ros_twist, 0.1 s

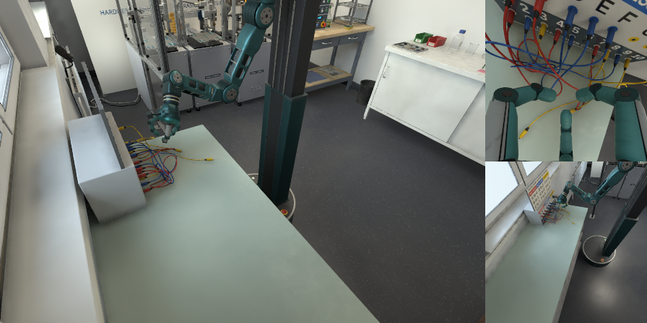R 580 64 151, 37 -7 -93, -20 -98 0, 34, tips 0 -25 136, 22 13 137, -22 13 136. Base. Camera 770 1008 792, -41 -65 -64, -86 52 2

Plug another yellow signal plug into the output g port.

twist: {linear: {x: -0.167, y: -0.150, z: -0.185}, angular: {x: 0.52, y: 0.46, z: -1.02}}
gripper: {position: 0.034}
thumb: {thumb_x: 0.000, thumb_y: 0.000, thumb_z: 0.000}
index: {index_x: 0.000, index_y: 0.000, index_z: 0.000}
middle: {middle_x: 0.000, middle_y: 0.000, middle_z: 0.000}
cmd_vel: {linear: {x: 0.000, y: 0.000}, angular: {z: 0.00}}
